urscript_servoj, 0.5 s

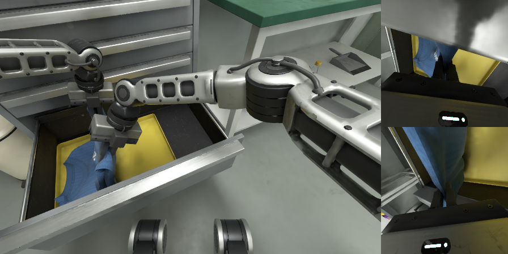R joints 81 -14 -105 60 124 -53 33, 347 237 186, -35 51 -79, 32 -72 -61, 8. L joints 94 41 -113 80 -90 84 -118, 493 309 189, -11 23 -97, 40 -88 -26, 9. Torso joints 87. Base. Head 0 50. Camera 117 0 589, 64 0 -77, 0 -100 0
servoj([1.4184, -0.2389, -1.8309, 1.0559, 2.1727, -0.9282, 0.5704]) # right
rq_move(236) # right
servoj([1.6443, 0.7238, -1.9774, 1.3896, -1.5697, 1.4642, -2.0563]) # left
rq_move(235) # left
set_torso([0.087])
set_base([0.000, 0.000, 0.0000])
set_head([-0.0006, 0.8743])

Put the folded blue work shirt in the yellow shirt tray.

servoj([1.3774, -0.1821, -1.8358, 1.0667, 2.1569, -0.9330, 0.5114]) # right
rq_move(243) # right
servoj([1.5922, 0.6342, -1.9770, 1.3138, -1.5770, 1.4432, -2.0200]) # left
rq_move(244) # left
set_base([0.000, 0.000, -0.0002])
